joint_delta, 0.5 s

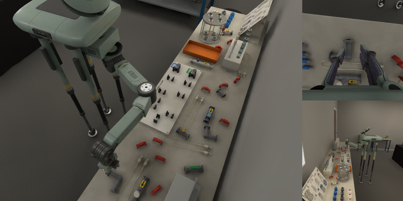R joints 24 97 89 77 83 92 78, 505 -536 75, 0 0 -100, -2 100 0, 42. Torso joints 618. Base. Camera 814 -724 1080, -25 53 -81, 91 41 -1

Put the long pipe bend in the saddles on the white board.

R500500500500500500500500 B510486500
